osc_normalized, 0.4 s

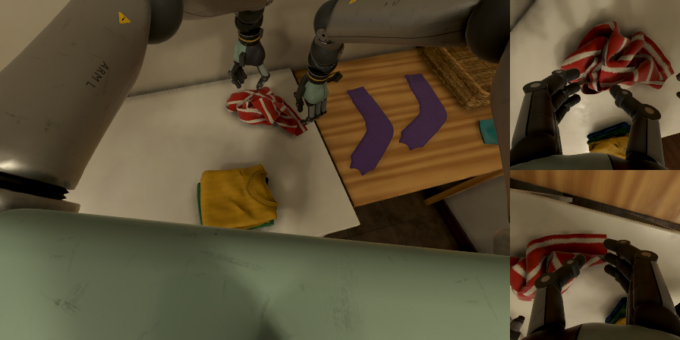R 624 -111 897, -1 3 -100, -80 -60 -1, 27, tips 0 -23 145, 23 21 147, 0 22 147, -23 22 147. L 693 78 946, -1 0 -100, -32 -95 0, 45, tips 0 32 145, 23 -31 146, 0 -31 146, -23 -30 146. Base. Head 6 64. Camera 119 6 1488, 43 4 -90, 10 -100 0

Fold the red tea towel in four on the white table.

[0.003, 0.000, -0.051, 0.000, 0.000, 0.000, 0.57, 0.000, 0.000, 0.000, 0.000, 0.000, 0.000, 0.000, 0.000, 0.000, 0.000, 0.000, 0.000, 0.000, -0.019, -0.038, -0.118, 0.042, -0.003, 0.45, 0.000, -0.036, 0.005, 0.000, 0.039, 0.000, 0.000, 0.030, -0.003, 0.000, 0.033, 0.000, 0.000, 0.000, 0.000, 0.000, 0.000]
